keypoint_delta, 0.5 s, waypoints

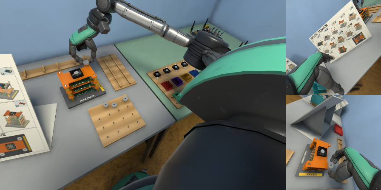R -194 356 451, -1 100 0, -98 -1 -21, 27, tips 14 26 124, 24 67 125, 6 68 125, -10 41 61, -22 40 55. L -495 270 -116, 0 100 0, 29 0 -96, 96, tips 15 12 123, 21 -106 124, 4 -106 125, -13 -107 122, -28 -104 102. Base. Head -46 46. Camera 483, 7 78 62, 100 -9 0

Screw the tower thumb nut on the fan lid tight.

R497506502476502532528500457t501500500i500500500m500500500r500499505l501500505 L500500500 B500500500
